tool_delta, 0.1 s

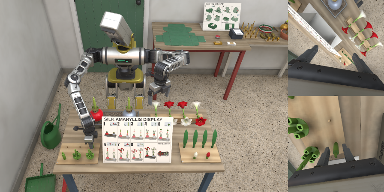R -296 1204 831, 0 100 0, -3 0 100, 40. L 108 874 916, 0 100 0, 81 0 58, 110. Base. Camera 1254, 2 68 73, 100 -3 0

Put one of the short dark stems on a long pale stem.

R500500508500500500500 B500500500
